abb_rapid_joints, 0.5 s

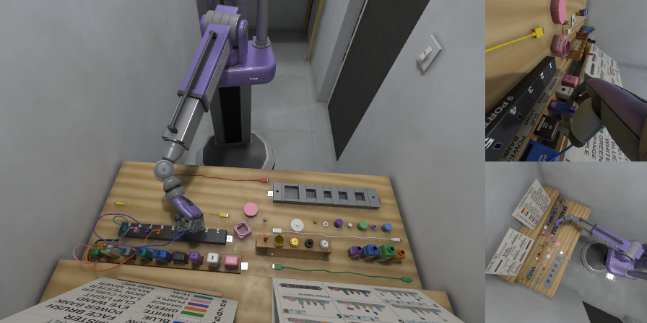R joints 24 75 146 66 -47 -152, 785 -183 96, 78 -25 -58, 30 95 -1, 0, tips 17 38 104, 20 56 103, 7 33 70, -8 28 64, -17 31 56. Torso joints 692. Base. Camera 1032 -8 891, -55 4 -83, 9 100 -2
MoveAbsJ [23.6,74.6,145.9,66.0,-46.5,-152.5], vmax, fine, tool0;
g_MoveTo 0.0;
Set_thumb [17.2,37.6,103.6];
Set_index [19.9,56.3,103.3];
Set_middle [6.5,32.8,70.2];
Set_ring [-7.6,28.2,64.2];
Set_little [-16.8,31.0,56.5];
Set_torso [692.0];
Set_base [0.0,0.0,0.0];

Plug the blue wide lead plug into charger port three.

MoveAbsJ [23.5,71.8,156.5,68.6,-45.4,-156.4], vmax, fine, tool0;
g_MoveTo 0.2;
Set_thumb [18.7,50.0,95.7];
Set_index [22.1,43.8,94.4];
Set_middle [6.5,32.9,70.2];
Set_ring [-7.7,28.3,62.9];
Set_little [-16.3,30.8,57.9];
Set_base [0.0,0.2,0.0];
